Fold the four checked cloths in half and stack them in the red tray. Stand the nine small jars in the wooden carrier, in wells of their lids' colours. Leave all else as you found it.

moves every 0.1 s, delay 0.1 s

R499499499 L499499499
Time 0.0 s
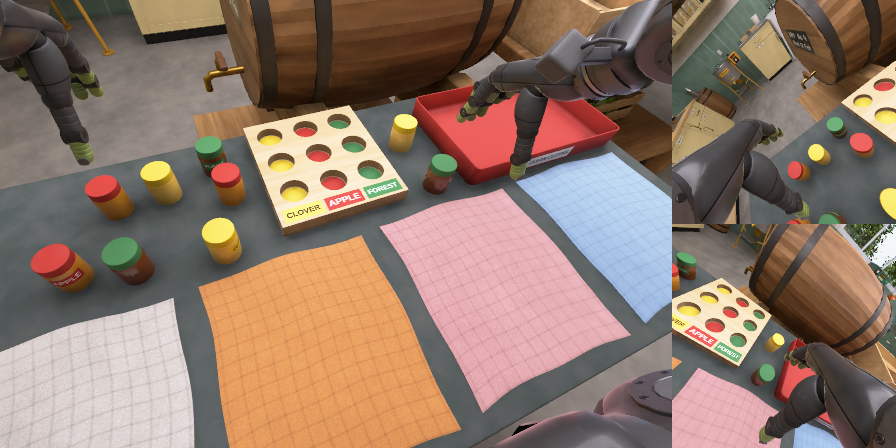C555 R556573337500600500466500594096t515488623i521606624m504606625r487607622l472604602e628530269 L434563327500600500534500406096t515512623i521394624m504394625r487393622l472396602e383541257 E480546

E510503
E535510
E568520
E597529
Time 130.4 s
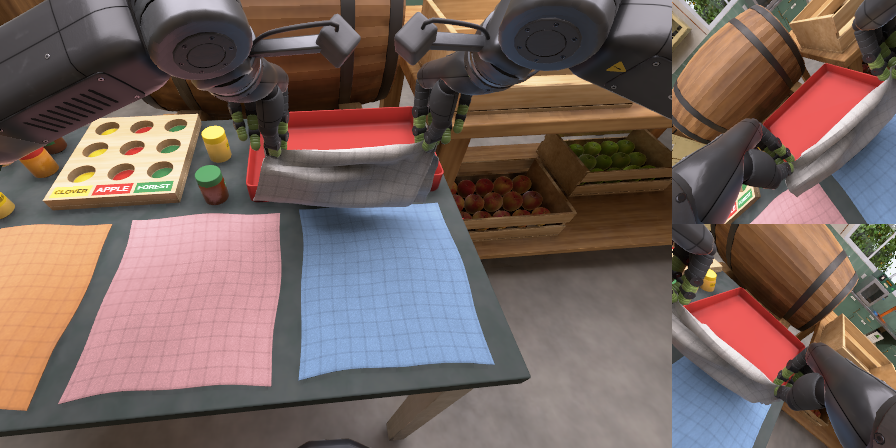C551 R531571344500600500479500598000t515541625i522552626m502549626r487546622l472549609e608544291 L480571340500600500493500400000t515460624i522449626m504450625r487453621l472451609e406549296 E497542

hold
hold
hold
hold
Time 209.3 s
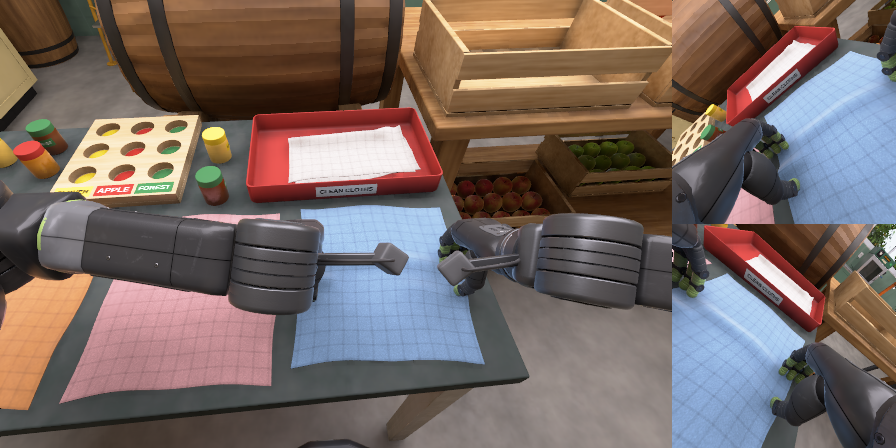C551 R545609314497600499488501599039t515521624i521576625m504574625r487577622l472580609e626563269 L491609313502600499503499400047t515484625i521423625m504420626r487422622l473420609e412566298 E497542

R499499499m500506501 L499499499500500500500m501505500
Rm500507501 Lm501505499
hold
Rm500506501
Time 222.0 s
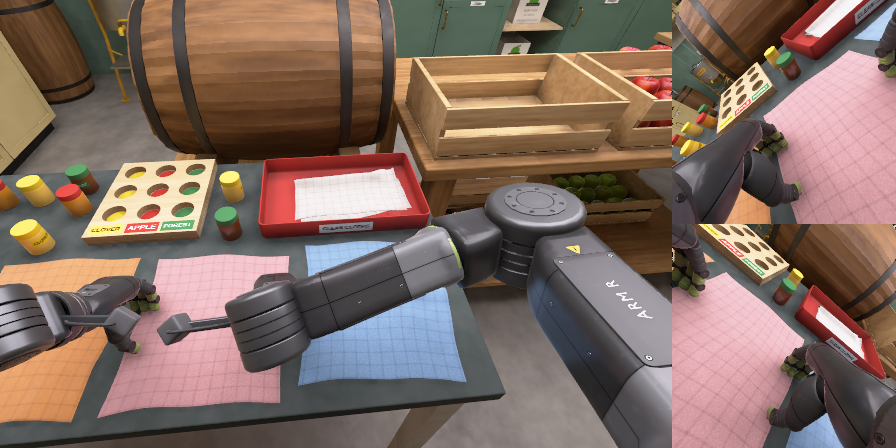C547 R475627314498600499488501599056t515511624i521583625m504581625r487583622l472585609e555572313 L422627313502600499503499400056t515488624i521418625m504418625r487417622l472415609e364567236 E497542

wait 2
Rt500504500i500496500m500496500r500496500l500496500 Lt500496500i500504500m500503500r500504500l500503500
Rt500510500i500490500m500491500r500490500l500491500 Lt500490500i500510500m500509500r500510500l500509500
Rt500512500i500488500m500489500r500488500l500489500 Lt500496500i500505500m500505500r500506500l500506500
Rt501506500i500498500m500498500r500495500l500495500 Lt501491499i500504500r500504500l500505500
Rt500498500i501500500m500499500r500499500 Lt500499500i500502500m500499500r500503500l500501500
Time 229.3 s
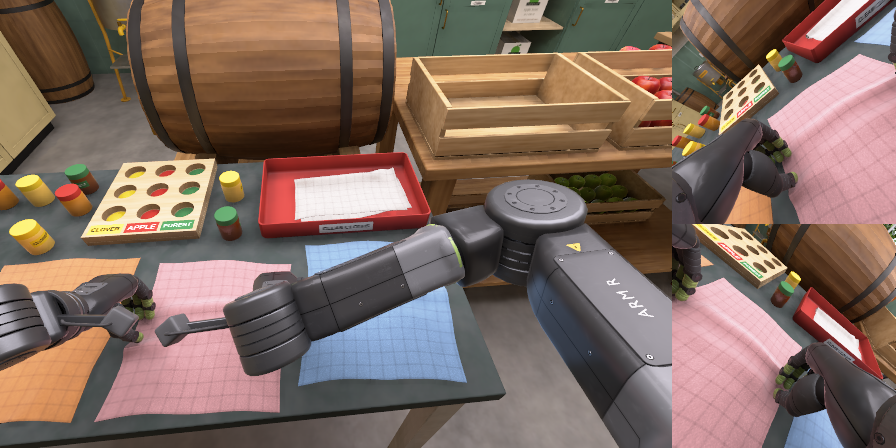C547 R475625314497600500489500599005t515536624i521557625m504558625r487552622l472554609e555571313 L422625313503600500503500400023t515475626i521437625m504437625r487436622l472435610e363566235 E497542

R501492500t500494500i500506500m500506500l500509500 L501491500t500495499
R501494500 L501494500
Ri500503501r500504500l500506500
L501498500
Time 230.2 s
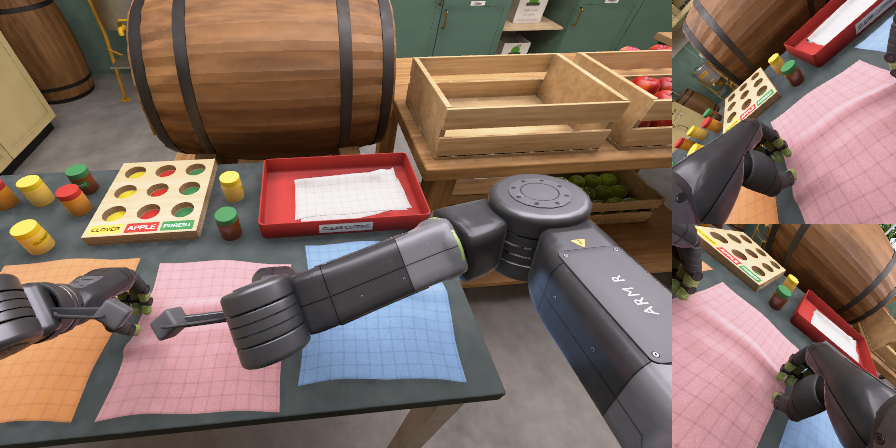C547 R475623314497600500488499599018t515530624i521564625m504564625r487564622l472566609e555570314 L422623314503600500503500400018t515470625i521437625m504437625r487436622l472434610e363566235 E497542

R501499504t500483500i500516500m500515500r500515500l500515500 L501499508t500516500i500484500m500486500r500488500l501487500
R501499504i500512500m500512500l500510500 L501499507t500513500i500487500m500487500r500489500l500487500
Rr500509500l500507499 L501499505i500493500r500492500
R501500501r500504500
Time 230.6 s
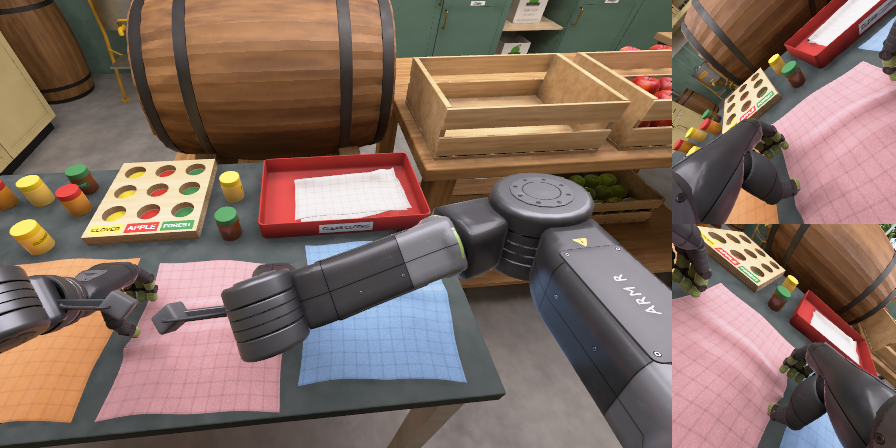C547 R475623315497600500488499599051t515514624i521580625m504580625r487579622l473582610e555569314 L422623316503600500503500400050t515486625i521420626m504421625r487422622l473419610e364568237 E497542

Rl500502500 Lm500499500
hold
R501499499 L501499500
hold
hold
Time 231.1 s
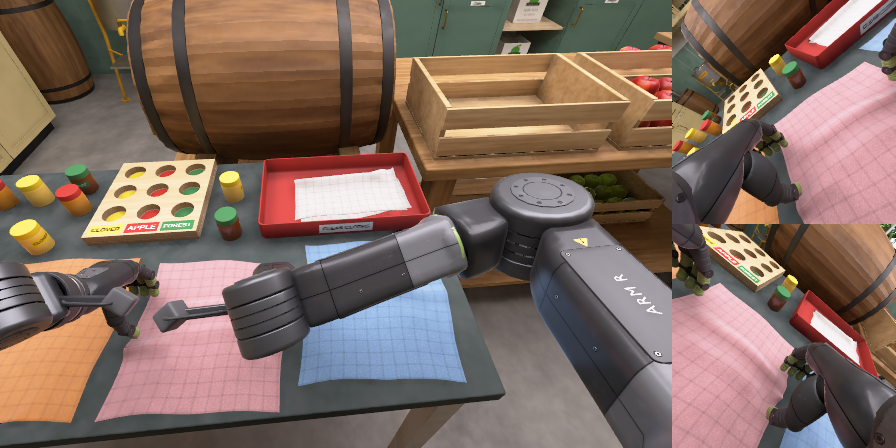C547 R475623316497600500488499599056t515511624i521582625m504582625r487583622l473585609e556569314 L422623317503600500503500400056t515489625i521418626m504417625r487417622l472415610e364568238 E497542

R501499499t500504500i500497500m500497500r500497500l500498500 L500499497t500497500i500503500m500503500r500503500l500501500
R502499498t500509500i500491500m500492500r500491500l500493500 L500499494t500495500i500505500m500505500r500505500l500503500
R504499498t500513500i500488500m500488500r500488500l500489500 L500499491i500505500m500505500
R505500498t500511500i500488500m500488500r500488500l500490500 L500499489i500502500m500501500l500504499
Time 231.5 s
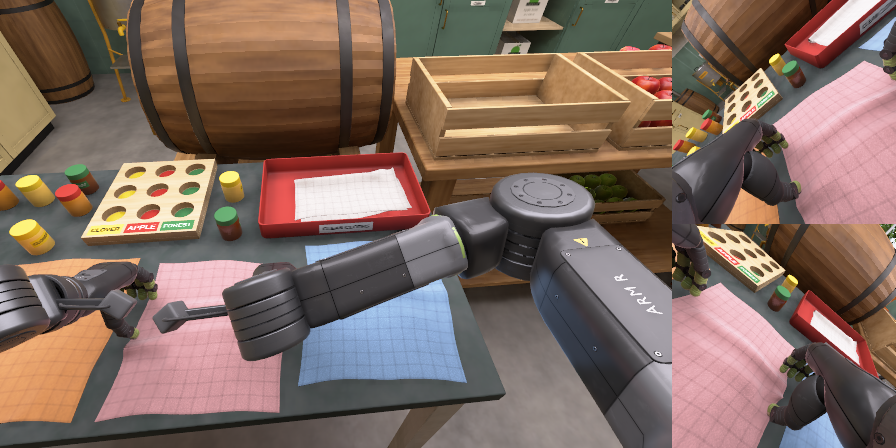C547 R476623315497600500488499599045t515517624i521576625m504577625r487577622l473580610e556569314 L422623316503600500503500400050t515486625i521421626m504421625r487421622l472418610e364567237 E497542

R506500497t500510500i500491500m500490500r500494500l500490500 L500499488t501487498i500506499m500503499
R505500497t500502500i500496500m500495500r500494500l500496500 L500499488501500500500t500498500i500502500m500501500
R505499497t500502500i500497500m500497500l500495500 L500499489t500501500i500499500
R504499498i499500500 L500500491i500497500
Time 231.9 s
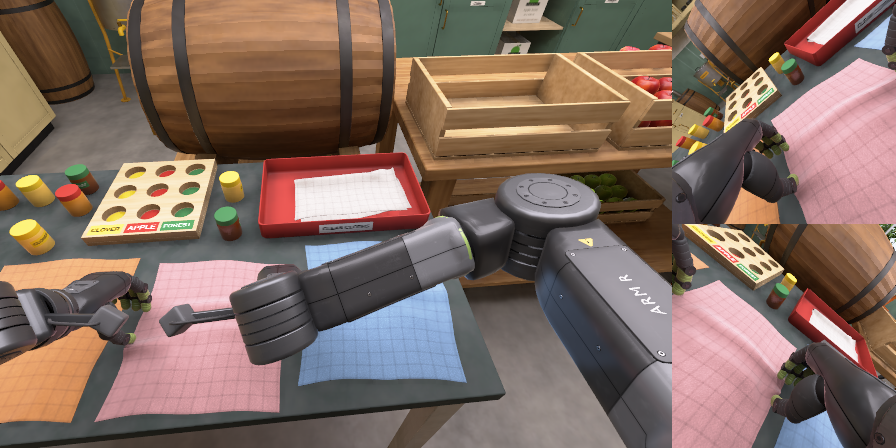C547 R477623315497600500488499599024t515526624i521566625m504566625r487567622l473570610e557569314 L421623312503600501503501400040t515479624i521425625m504423625r487422622l472421609e363564234 E497542

Rt501511497i500495499m500497499 L500500493
R502500499t500502500i500499500m501500500 L500499495
R502501499t500508498i500496499m500498499 L501500497
R502502499t499496502i500502501m500501501 L501501499
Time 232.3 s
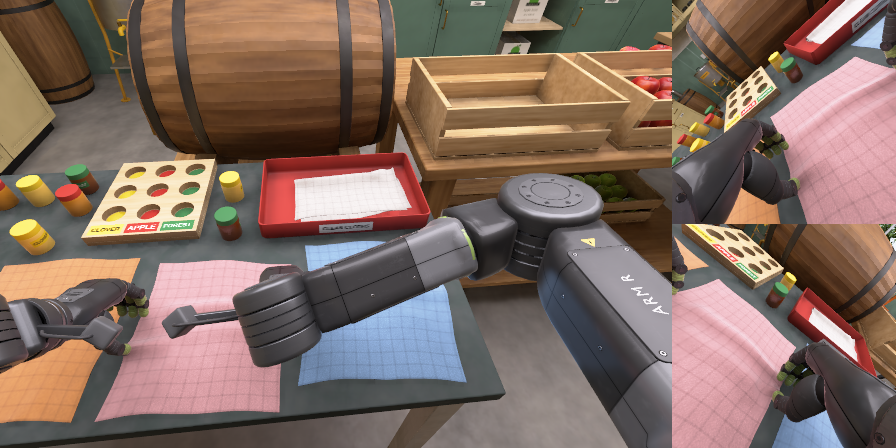C547 R478623314497600500488499599017t516532623i521563625m504564625r487565622l473567610e558569314 L421623309503600501503501400045t515483624i521423625m504423625r487422622l472421609e363561231 E497542

R501503500t500503500i500499500m500499500 L501503500
R501504500t500496502i500502501m500501501 L501504500
R501504500t500497500 L501505499
R501504499 L501505500
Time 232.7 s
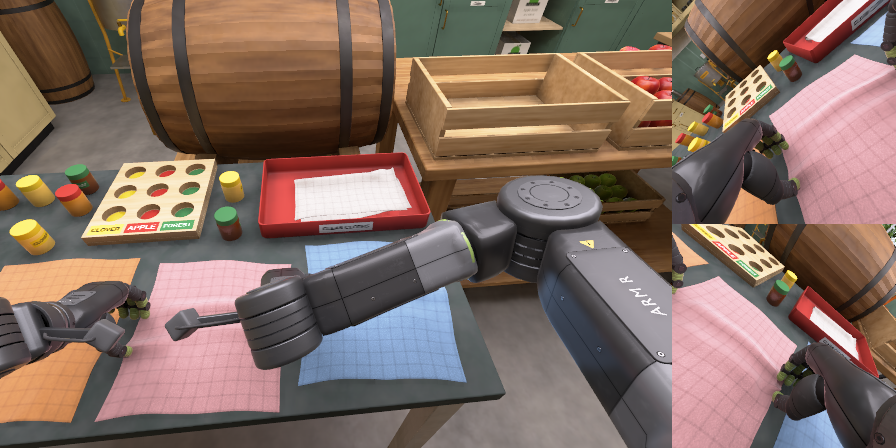C547 R478625314497600500488500599017t515531624i521564625m504564625r487565622l473567610e558570314 L421625309503600501503501400045t515483624i521423625m504423625r487422622l472421609e363561231 E497542

R501504500 L501504500
R501504500 L501504501
R501504500 L501504501
R501503499 L501503501
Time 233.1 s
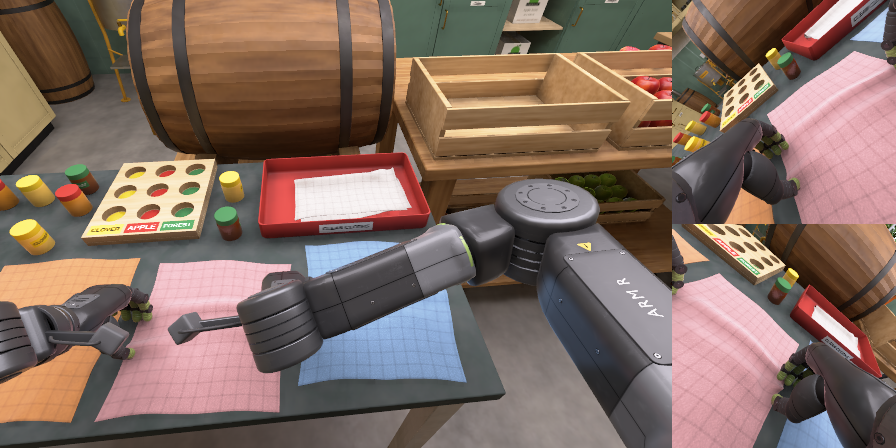C547 R478627314497600500488499599021t515528624i521564625m504564626r487565622l473567610e558571313 L421627309503600501503501400045t515483624i521423625m504423625r487422622l472421609e363562232 E497542

R501502499 L501502500
R501502500 L501502500
hold
hold
Rt500501501 L500500500
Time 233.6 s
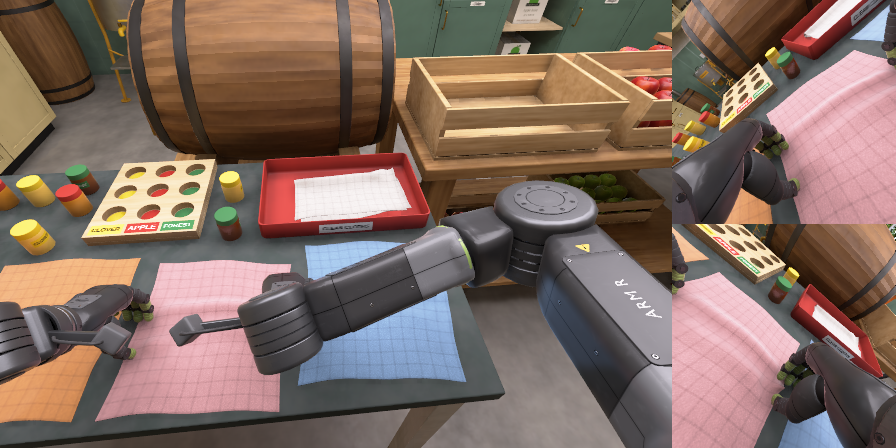C547 R478627315497600501488499599021t515528624i521564625m504564625r487565622l473567610e558572314 L421627310503600501503501400045t515483624i521423625m504424625r487422622l472421609e363563233 E497542

Rm500501500 L500498500
L500495501
L501494501
L501495501
L501497500
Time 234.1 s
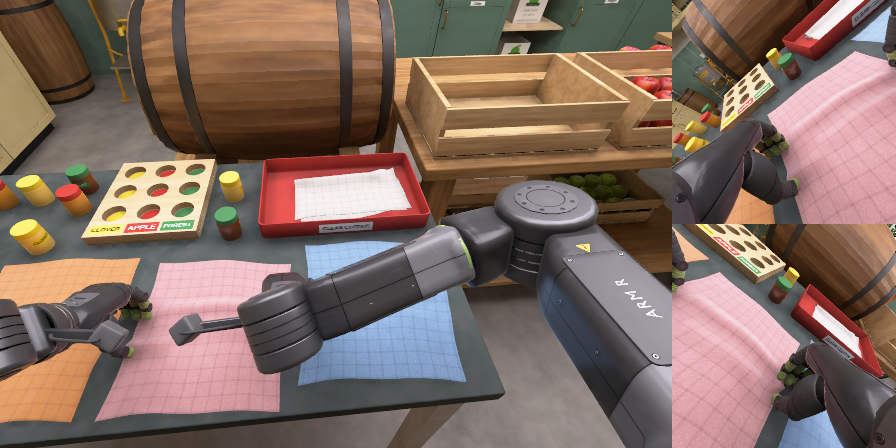C547 R478627314497600500488500599021t515529625i521564625m504565625r487565622l473567610e558572313 L421626310503600501503501400045t515483624i521423625m504423625r487422622l472421609e363563232 E497542

hold
hold
hold
Rt501500499 L500499501t500495500i500505500m500505500r500505500l500507500
L500499502i500510500
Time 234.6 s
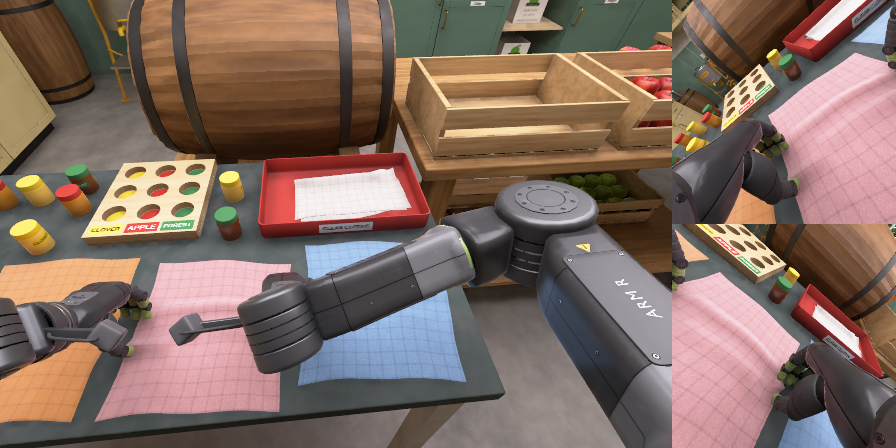C547 R478627314497600500488500599021t515529625i521564625m504565625r487565622l473567610e558572313 L421626310503600501503501400043t515482624i521424625m504424625r487423622l472422609e363562232 E497542

L499499504t500495500i500506500m500505500r500506500l500506500
R501501500 L499499504t500496500i500504500m500505500r500506500l500505500
L499499504t500496500i500503500m500505500r500505500
L500500503t500496500
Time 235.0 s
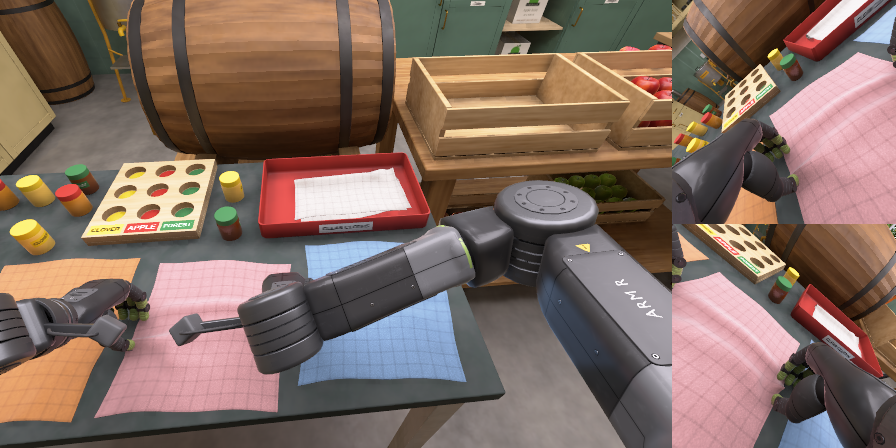C547 R478627314497600500488499599021t515529624i521564625m504565625r487565622l473567610e558572313 L420626311503600501503501400032t515478625i521431625m504430625r487430622l472430609e363563232 E497542

L500502502t500496499m500501500r500505500l501504500
L501503500t501487497i500506499m500503499r500506500l501505500
L501504499t500497500i500501500m500501500r500502500l500501500
Rt501501501i501501500 L501504500t500493498i500504499m500503499r500503500l500503500
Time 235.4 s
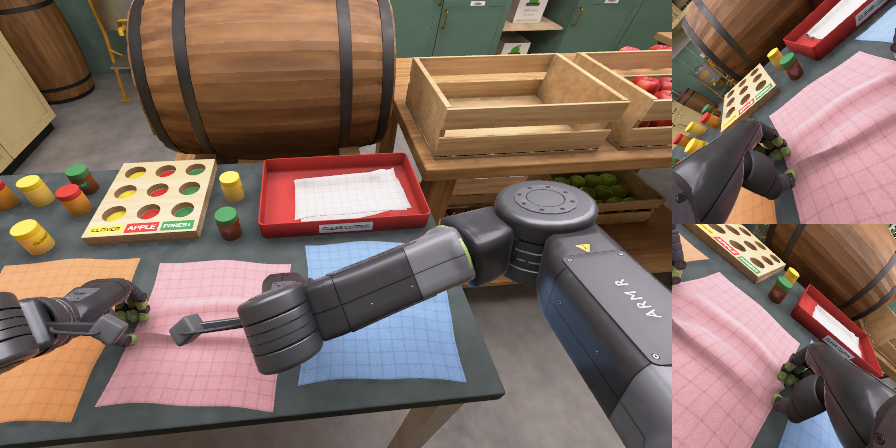C547 R478627314497600500488499599021t515528624i521564625m504565625r487565622l473567610e558572313 L420627312503600501503501400019t516469623i521436625m504434625r487436622l473435609e363563233 E497542

L500504500t499506502i500497501m500499501r500496500l500496500
L501503500
Lt499506502m500498501
Ri499500500 Lt499507501i500497500
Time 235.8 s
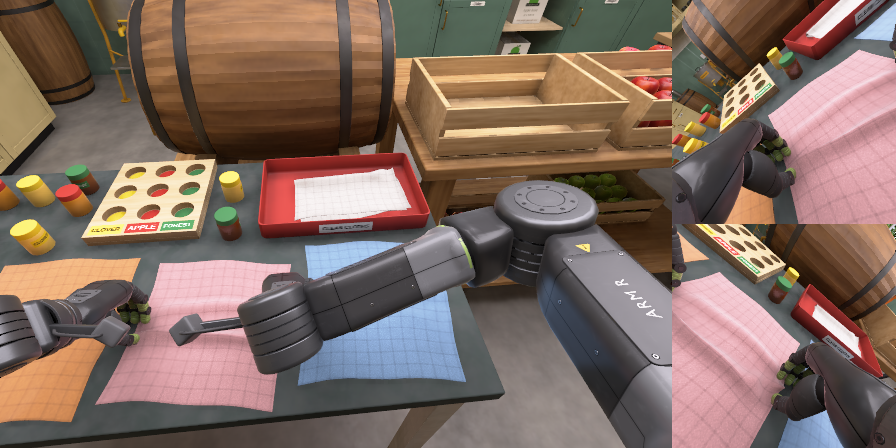C547 R478627315497600500488499599021t515529625i522565625m504565625r487565622l473567610e558572314 L420627312503600502502502400019t515469624i521435625m504435625r487433622l473431609e363564233 E497542

Lt499507501m500498500
Lt499508501i500497500m500497500
L500503499t499509502
Lm500498501
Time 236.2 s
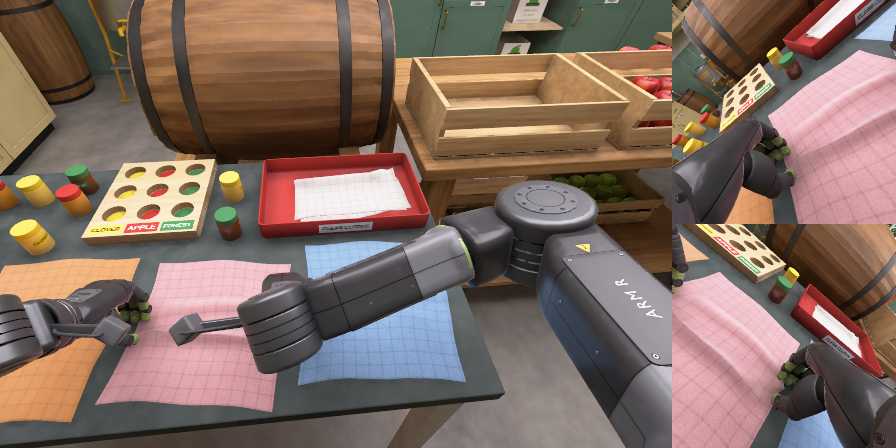C547 R478627314497600500488500599021t515529625i521565625m504565625r487565622l473567610e558572313 L420627312503600502502502400022t515470624i521433625m504433625r487433622l473431609e363564233 E497542

Rt500500499 Lt499510502
Li500500501m500501500
Rt500506500i500495500m500495500r500494500l500494500 Lt500499501i500504500m500505500r500506500l500505500
Rt500504500 Lt500498501i500505500m500505500
Rt500505500i500495500m500495500r500494500l500494500 Lt500497501i500507500m500505500r500506500
Rt500507500i500494500m500495500r500494500l500494500 Lt500496500i500506500m500505500r500506499l500504500
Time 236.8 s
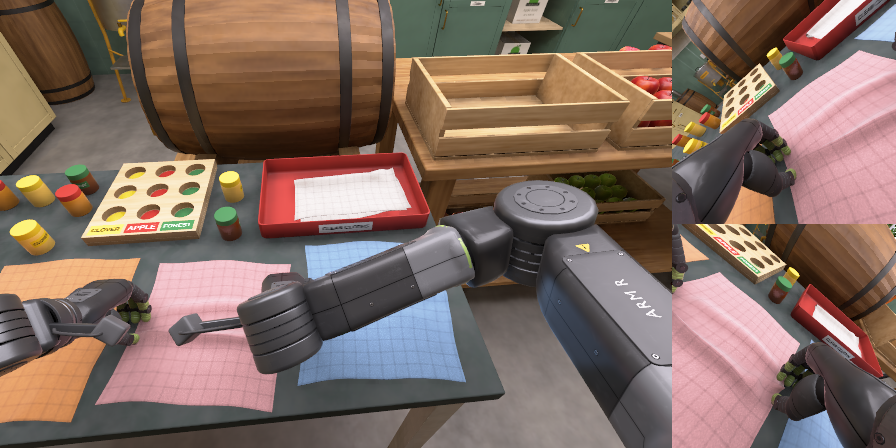C547 R478627314497600500488500599016t515530625i521561625m504561625r487560622l472562610e558572314 L420627312503600502502502400017t515468624i521436626m504437626r487438622l472435609e363564233 E497542

Ri500495500m500495500r500494500l500494500 Lt500496500i500506500m500505500r500506500l500504500
Rt500502499i500494500m500495500r500494500l500494500 Lt500495500i500507500m500505500r500506500l500504500
Ri500494500m500494500r500494499l500494499 Lt500499500i500508500m500506500r500505500l500504500
Ri500493500m500495500r500494499l500494499 Li500510499m500506500r500506500l500504500
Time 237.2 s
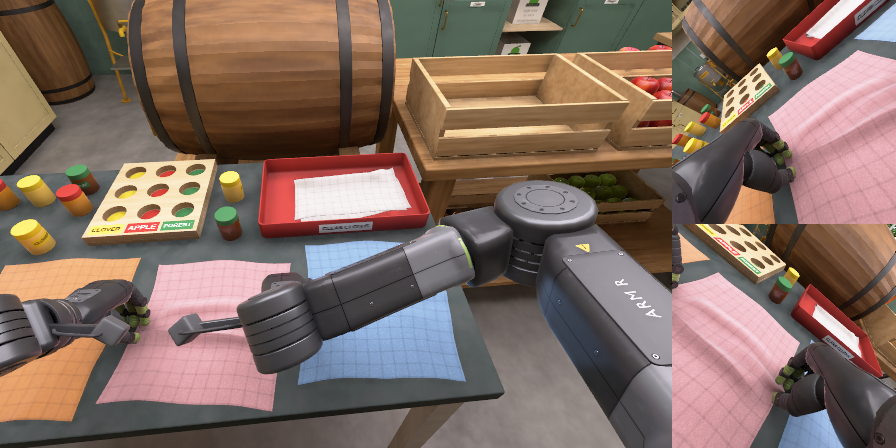C547 R478627314497600500488500599009t515532626i521556626m504556626r487554622l472555610e558572314 L420627312503600502502502400011t515467625i521439627m504442626r487444622l472439609e363564233 E497542

Ri500492499m500494500r500495500 Li500505498m500506500r500506500l500504500
Ri500493498m500494499 Lm500506500r500506500l500504500
Rt501514497i499492497m500496498 Lm500506500l500504500
Rt503526491i499487495m501494496 Lt500490498i499506499m500501499l500507500
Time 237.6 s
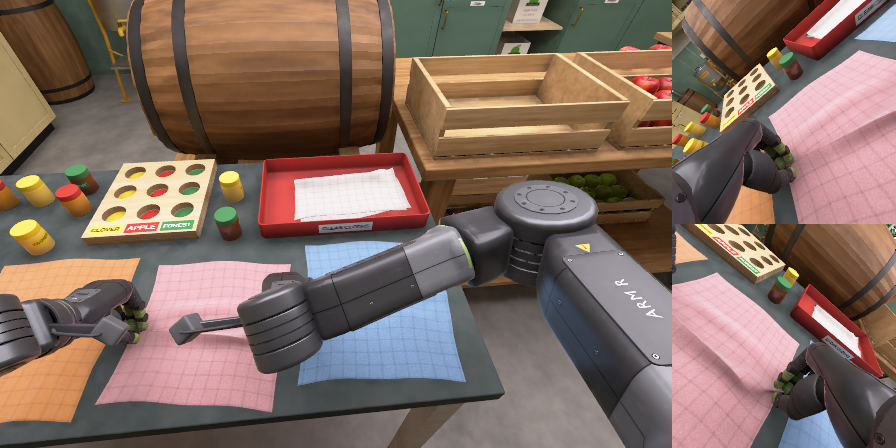C547 R478627315497600501489499599004t515531624i521550625m504550626r487548622l472550609e558572314 L420627312503600502502501400005t515467625i521446625m504449626r487451622l472444609e363564233 E497542

Rt504535485i498482492m501492495 Lt502479493i499512497m501503497
Ri497481491 Lt503467486i498518493m501507495
Rm501494497 Lt504467484i498518491
Rt505528486i496480490 Lt504474487i497514493m500507496
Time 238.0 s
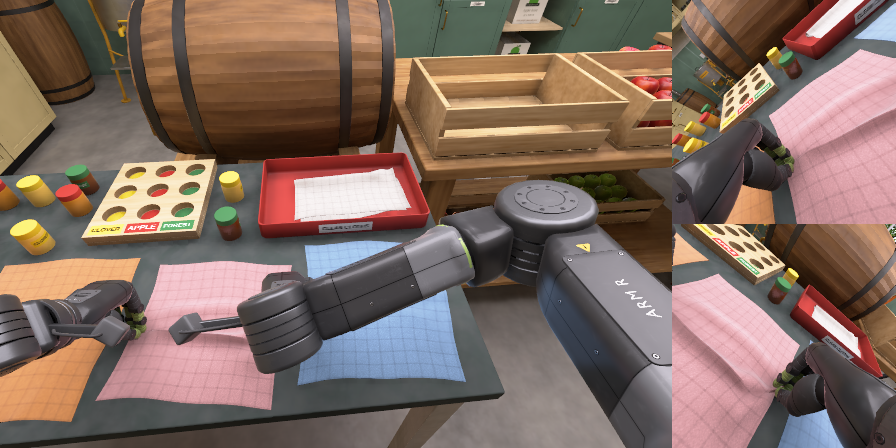C547 R478627315497600501489499599000t514540623i522550626m504546623r487547622l472549609e558571314 L420627312503600501502501400000t515458623i522452624m505452624r487453622l472451609e363564233 E497542

hold
Rm499494497
Rt505528487 Li497514494m501507497
hold
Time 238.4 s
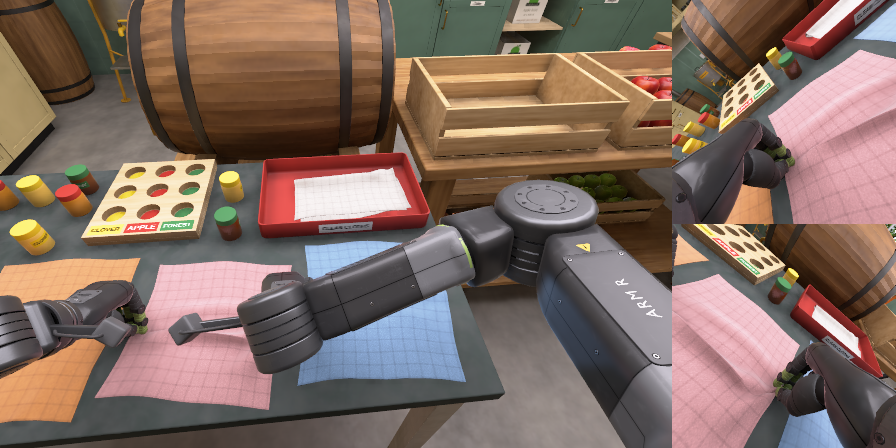C547 R478627315497600501488499599000t514540623i522550626m505545623r487547622l472549609e558571314 L420628312503600502502502400000t513452620i522453624m503452624r487453622l472451609e363564233 E497542

Li497514493
Lt506478489i498515493m502508497
hold
hold
R501503500 Lt506477488i498515492m501509496
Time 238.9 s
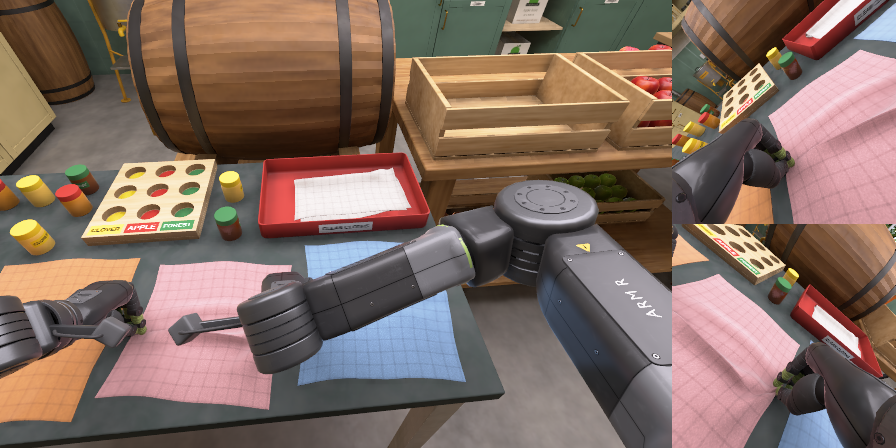C547 R478627315497600501488499599000t514541623i523551626m503545623r487547622l472549609e558571314 L420628312503600502502502400000t513453621i520455624m504453625r487453622l472451609e363564233 E497542

hold
L500500500
L500497500
L500493500
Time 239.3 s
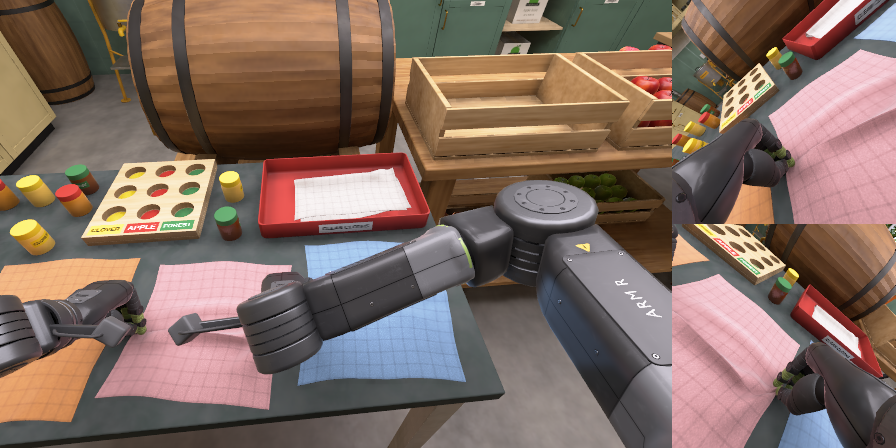C547 R478627315497600500488499599000t514541623i522551626m503545623r487547622l472549609e558571314 L420627312503600501503501400000t513451621i521455624m502453625r487453622l472451609e363564233 E497542

L501489500
L501489500
L501492500
L501495500
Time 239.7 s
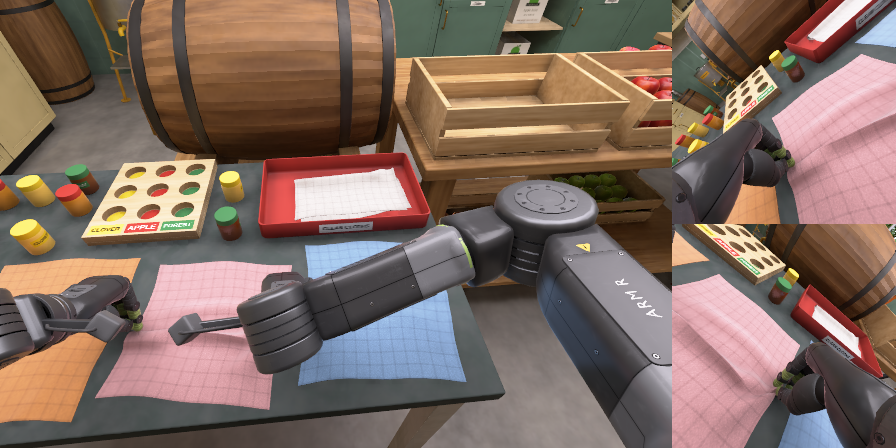C547 R478627314497600500488499599000t513541623i522551626m503545623r487547622l472549609e558571313 L420624312503600501503501400000t513451621i521455624m502453625r487453622l472451609e363563233 E497542

hold
Lt505484492i498509495m502504496r500496500l501496500
Lt504489495i499506497m502502497
Lt503495498i501503499m502501499l500497500
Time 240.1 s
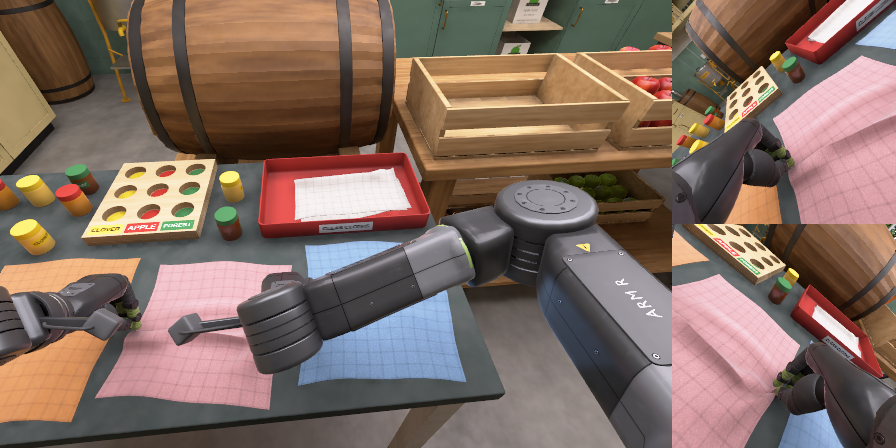C547 R478627314497600500488499599000t513541623i522551626m503545623r487547622l472549609e558571313 L420623312503600501503501400000t512451621i520454624m502451625r487451622l473449609e363562232 E497542

Lt502502500i502500501m501501500
Lt501506501i501497501m500498501r500497500l499497501
Lt499517502i501487503m500491501r500492500l497489502
L502500500t499528502i503474503m499474503r500481501l498480501
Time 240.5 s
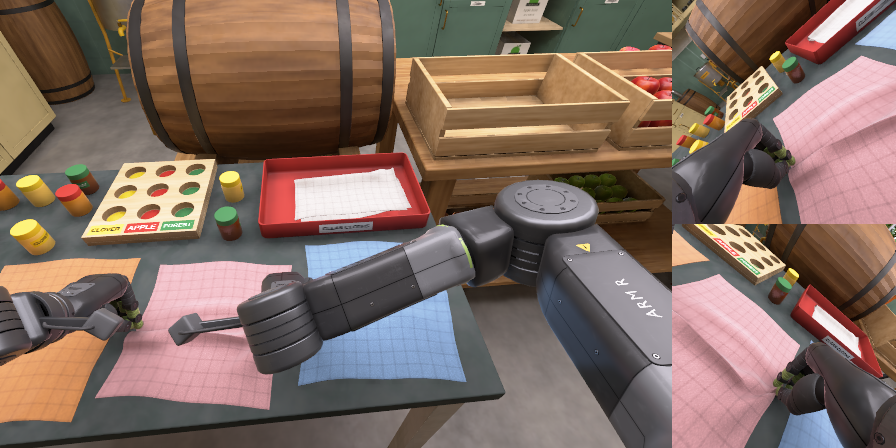C547 R478627314497600500488499599000t513541623i522551626m503545623r487547622l472549609e558571314 L420623312503600501503501400000t513453621i523452625m503451625r487448622l472446609e363562232 E497542

Lt500530502i502472503m498475501r500479500l501480500
Lt500520500i500481500m500484499r500486499
Lt501509500i499488499m501493498r500491499l502492499
Lt501503501i498496499r500495500
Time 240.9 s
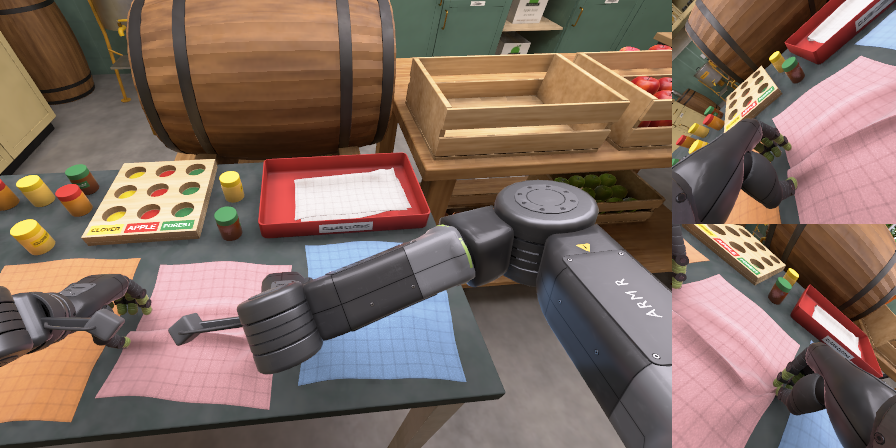C547 R478627314497600500488499599000t513541623i522551626m503545623r487547622l472549609e558571313 L420624312503600501503501400043t513483622i524425628m502425626r487427622l472424610e363563233 E497542

Li498499498
hold
Li499501499
Lt501499501
L501499499t502499501i499501500m501501500
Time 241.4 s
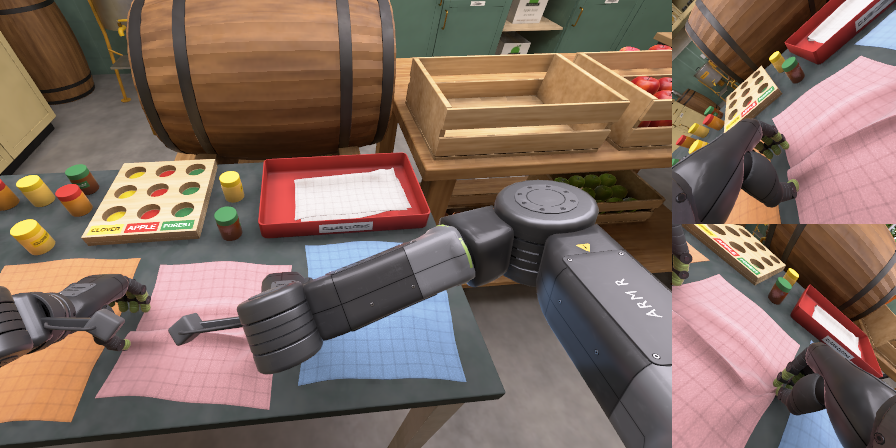C547 R478627314497600500488499599000t513541623i522551626m503545623r487547622l472549609e558571313 L420624312503600501503501400047t513484624i522423626m503423625r487423622l472421609e363563233 E497542

L502499498
L503499498
hold
L502499499
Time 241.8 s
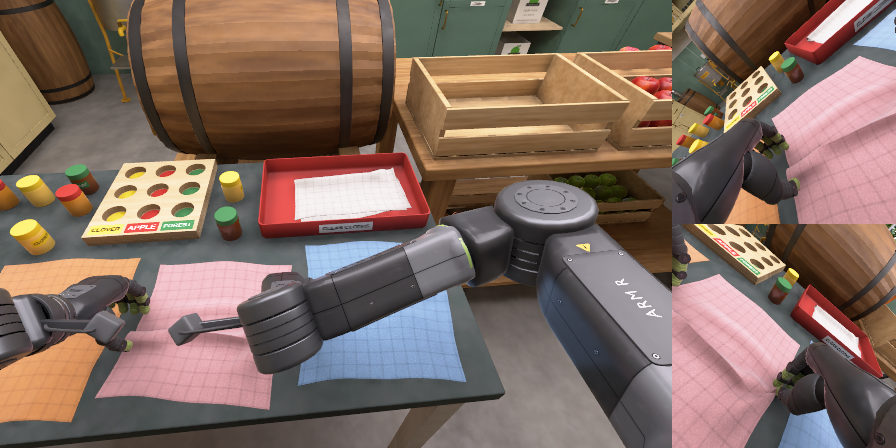C547 R478627314497600500488499599000t513541623i522551626m503545623r487547622l472549609e558571313 L421623311503600501503501400045t515483624i521424626m504423625r487423622l472421609e363562233 E497542

L502500500
L501501500
L501503500
L501505500
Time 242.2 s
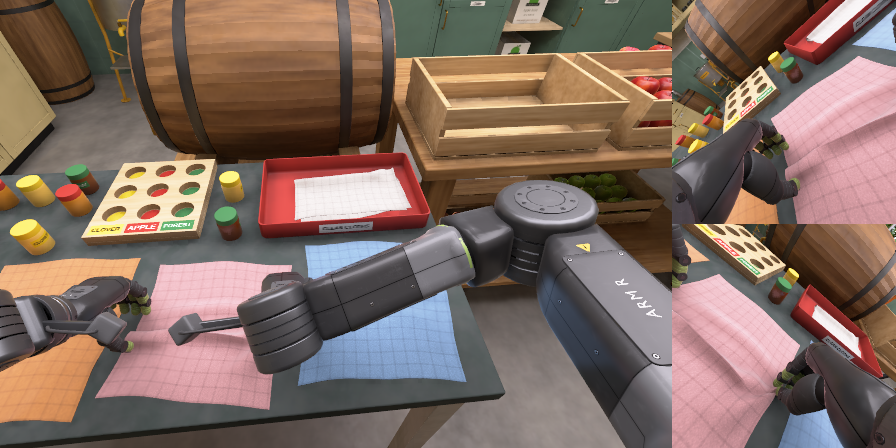C547 R478627314497600500488499599000t513541623i522551626m503545623r487547622l472549609e558571313 L421624311503600501503501400045t515483624i521424626m504423625r487423622l472421609e363563233 E497542

L501506500
L501506500
L501505500
L501504500
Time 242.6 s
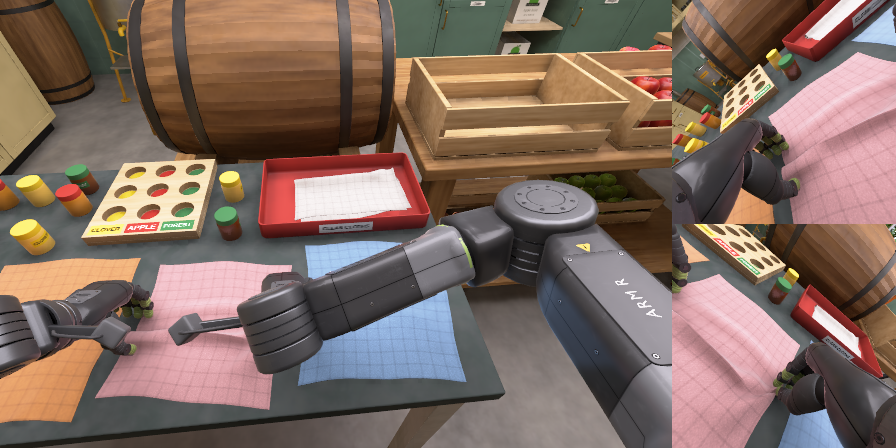C547 R478627314497600500488499599000t513541623i522551626m503545623r487547622l472549609e558571313 L421627311503600501502501400045t515483624i521424626m504423625r487423622l472421609e363564233 E497542

L500503500
L500503500
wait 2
L500503499t500502500i500497500m500497500r500497500l500497500
L500503497t500509500i500490499m499490500r500492500l500492500
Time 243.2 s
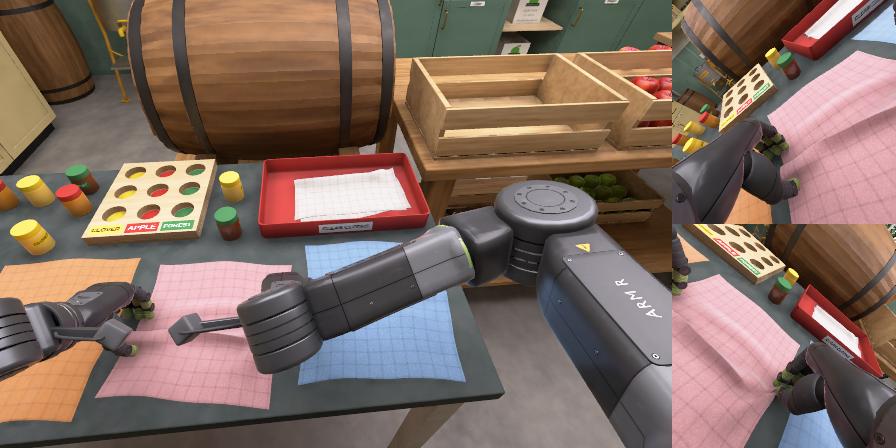C547 R478627315497600501488499599000t513541623i522551626m503545623r487547622l472549609e558571314 L421627311503600501502501400045t515483624i521424626m504424625r487423622l472421609e363564233 E497542

L500503495t500517500i500483499m499482500r500487500l500487499
L501503493t499525499i500479499m499477499r500485500l500487497
L501503491t499528498i500490500m500481498
L501503490t499526496i500498500m500494499
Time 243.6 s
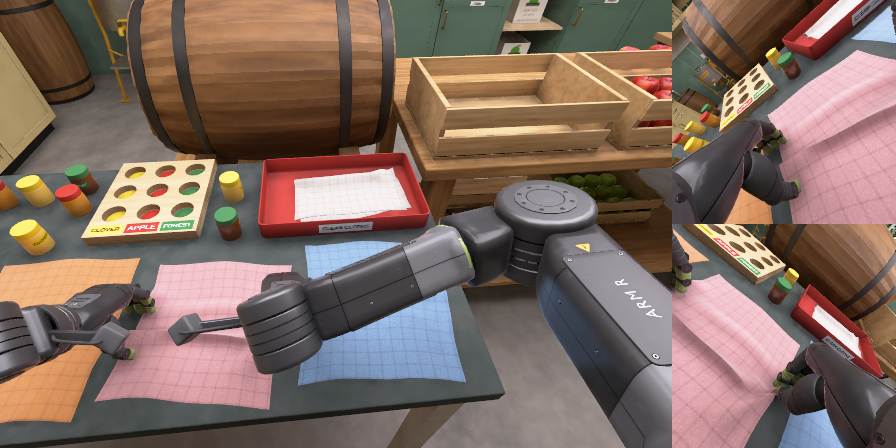C547 R478627314497600500488499599000t513541623i522551626m503545623r487547622l472549609e558571313 L421627310503600502503502400067t515488625i521407625m503406625r487410622l472408608e363563232 E497542

L501503491t500521496m501504501
L501501494i500502500m501507501
Lt501489503i500505501m500505502r500503500l500502501
L501501498t501472504i500509501m500506501
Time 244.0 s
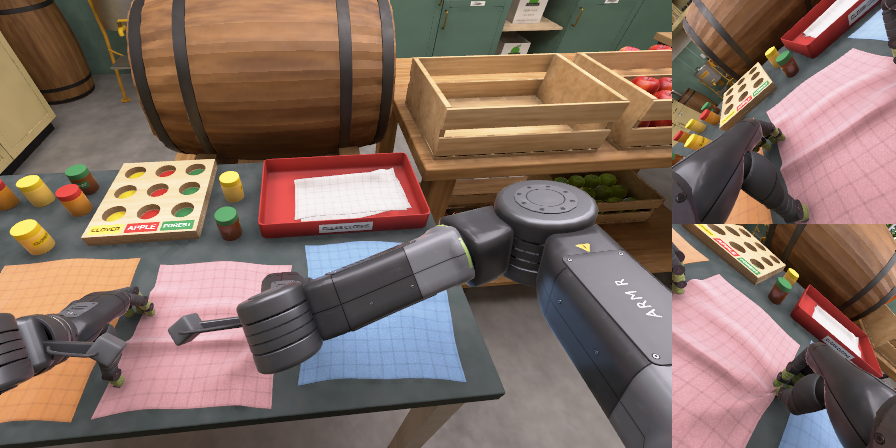C547 R478627314497600500488499599000t513541623i522551626m503545623r487547622l472549609e558571314 L421628307502600502503502400096t515515621i521404625m504399624r487405622l472404607e362561231 E497542

Lt501462503i500514501m500509501
Lt500498500i500497499m500505500r500497500l500498499
Lt500491501i500502500m500503500r500503500l500502501
Lt501485500i500505500m500504500r500506500l501505502
